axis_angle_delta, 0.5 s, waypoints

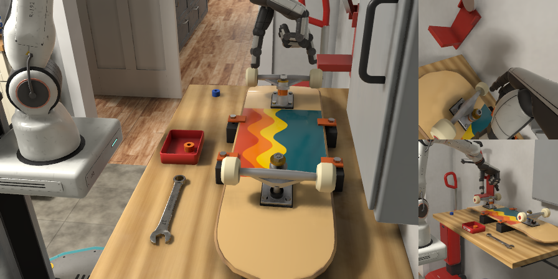R 643 198 178, 4 -19 -98, 97 24 -1, 87, tips 21 -6 177, 21 142 178, 9 62 106, -14 57 93, -30 56 85. Base. Camera 647 -903 573, -16 85 -50, 99 16 -4

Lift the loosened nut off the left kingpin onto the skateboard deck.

position: 0.1 0.0 -0.9; rotation: -0.01 -0.18 -0.98 18.6; gripper: 5.4; thumb: 0.0 2.2 0.0; index: 0.0 -2.6 0.0; middle: 0.0 0.0 0.0; little: 0.0 -0.1 0.0
